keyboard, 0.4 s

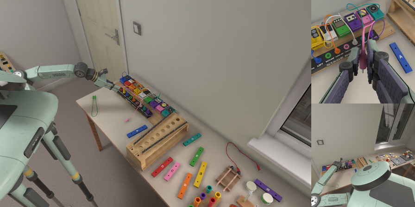R -266 832 1007, 72 67 15, 21 -1 -98, 11. Base. Camera 1108, -1 70 72, 100 1 0

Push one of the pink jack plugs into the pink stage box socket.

> d74 f63 w59 q6 x4
